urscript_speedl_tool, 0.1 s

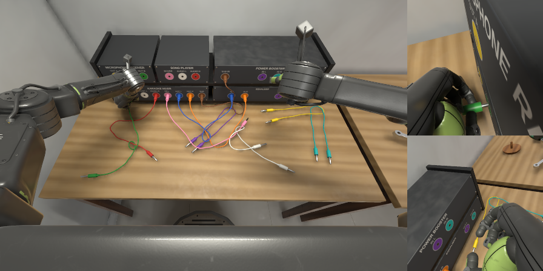R 243 370 433, -23 67 71, 97 17 16, 14, tips 17 27 106, 17 68 108, 6 44 74, -10 40 66, -22 39 59. L -325 586 553, 12 89 44, 98 -18 10, 0, tips 12 -38 103, 18 -58 107, 7 -45 63, -10 -44 55, -22 -42 50. Base. Head 0 58. Camera 640, 0 85 53, 100 0 0

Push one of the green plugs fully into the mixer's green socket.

speedl(in_tool([0.000, 0.000, 0.000, 0.00, 0.00, 0.00]), a=5) # right
rq_move(217) # right
set_thumb([0.000, 0.000, 0.000]) # right
set_index([0.000, 0.000, 0.000]) # right
set_middle([0.000, 0.000, 0.000]) # right
set_ring([0.000, 0.000, 0.000]) # right
set_little([0.000, 0.000, 0.000]) # right
speedl(in_tool([0.015, 0.000, 0.007, 0.00, 0.00, 0.00]), a=5) # left
rq_move(255) # left
set_thumb([-0.006, 0.008, 0.014]) # left
set_index([0.000, 0.000, 0.000]) # left
set_middle([0.000, 0.000, 0.000]) # left
set_ring([0.000, 0.000, 0.000]) # left
set_little([0.000, 0.000, 0.000]) # left
set_base([0.000, 0.000, 0.00])
set_head([0.00, 0.00])
